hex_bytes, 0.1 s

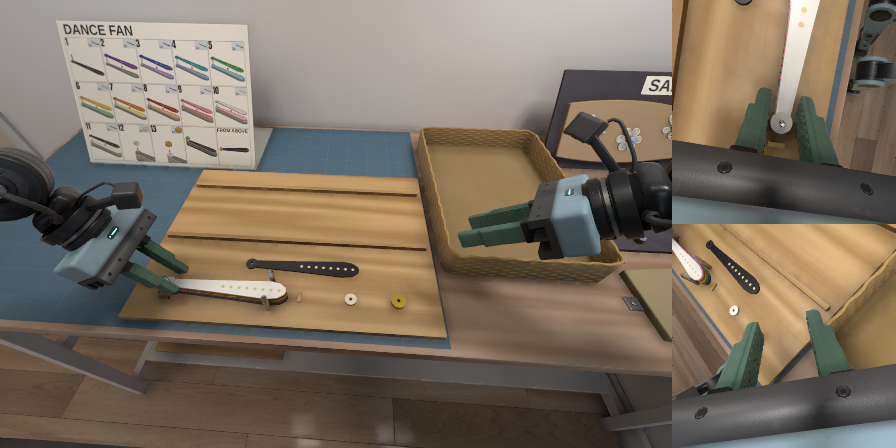R 187 294 243, -67 67 32, 60 23 77, 39. L -249 381 221, 48 87 -4, -9 0 -100, 24. Base. Camera 432, 0 76 65, 100 0 0

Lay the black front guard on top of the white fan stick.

84C78F84F82F7BD774A41800800800800800800C85800800800
